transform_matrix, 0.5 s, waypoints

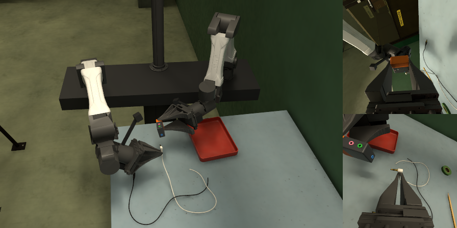R 551 -33 120, -6 82 -57, 95 23 22, 6. L 427 -15 132, 53 -84 -11, 17 23 -96, 39. Camera 1284 -59 944, -74 7 -67, 9 100 0
right matrix: -0.313 0.948 -0.064 0.551 0.524 0.229 0.821 -0.033 0.793 0.223 -0.568 0.120; gripper: 0.006
left matrix: -0.832 0.170 0.528 0.427 -0.487 0.233 -0.842 -0.015 -0.267 -0.957 -0.111 0.132; gripper: 0.039

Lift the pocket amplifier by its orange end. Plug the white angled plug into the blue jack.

right matrix: -0.170 0.982 -0.079 0.540 0.514 0.157 0.843 -0.039 0.841 0.102 -0.532 0.116; gripper: 0.001
left matrix: -0.818 0.123 0.562 0.423 -0.543 0.158 -0.825 -0.040 -0.190 -0.980 -0.063 0.135; gripper: 0.034
